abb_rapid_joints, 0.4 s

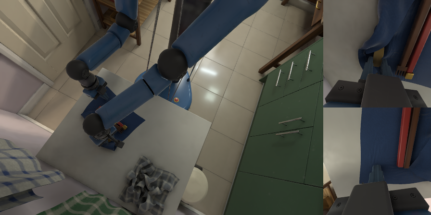R joints 3 5 98 12 -103 -90, 463 -189 796, 0 20 -98, 100 0 0, 0. L joints -28 47 32 -3 -73 -79, 631 -60 800, 12 0 -99, -95 30 -11, 23. Torso joints 678. Base. Camera 605 140 1521, -30 -6 -95, -45 89 8
T_ROB_R: MoveAbsJ [2.7,4.5,97.6,11.9,-102.6,-90.3], vmax, fine, tool0;
T_ROB_R: g_MoveTo 0.0;
T_ROB_L: MoveAbsJ [-27.7,46.7,32.1,-3.2,-72.9,-78.8], vmax, fine, tool0;
T_ROB_L: g_MoveTo 22.9;
Set_torso [678.1];
Set_base [0.0,0.0,0.0];

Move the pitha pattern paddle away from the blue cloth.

T_ROB_R: MoveAbsJ [2.7,4.5,97.0,12.0,-102.0,-90.4], vmax, fine, tool0;
T_ROB_L: MoveAbsJ [-27.1,42.5,43.5,-4.0,-78.2,-76.3], vmax, fine, tool0;
T_ROB_L: g_MoveTo 0.0;
Set_base [0.0,0.1,0.0];
